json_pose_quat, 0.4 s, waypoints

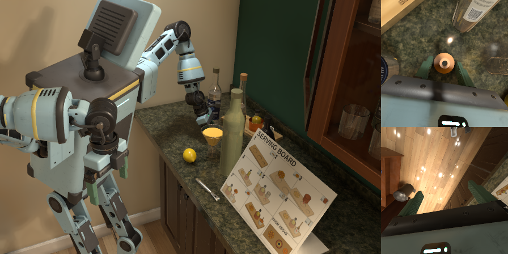R 366 -338 1241, 0 0 -100, 0 100 0, 110. L 283 539 897, 48 11 -87, 20 -98 -1, 55. Base. Camera 895 -930 1891, -39 76 -52, 89 46 2
{"right": {"position": [0.366, -0.338, 1.241], "rotation": [0.001, 0.000, 1.000, 0.000], "gripper": 0.110}, "left": {"position": [0.283, 0.539, 0.897], "rotation": [0.031, -0.963, -0.094, -0.251], "gripper": 0.055}, "base": [0.000, 0.000, 0.000]}

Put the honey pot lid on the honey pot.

{"left": {"position": [0.284, 0.539, 0.897], "gripper": 0.000}}
